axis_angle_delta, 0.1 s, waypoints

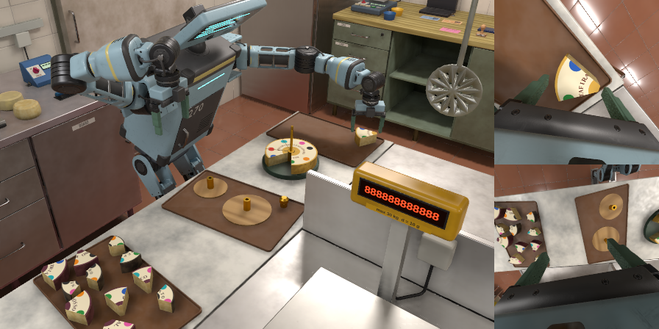R 319 -424 364, 0 0 -100, 0 100 0, 110. L 651 375 61, 0 0 -100, 90 44 0, 100. Base. Camera 1150 -1347 1003, -45 71 -54, 85 53 -1

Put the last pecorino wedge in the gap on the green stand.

right position: 0.0 0.0 0.1; rotation: 0.12 0.81 0.57 0.1
left position: 0.1 0.0 -0.8; rotation: 0.14 0.06 -0.99 0.6
base: 0.0 0.0 0.0
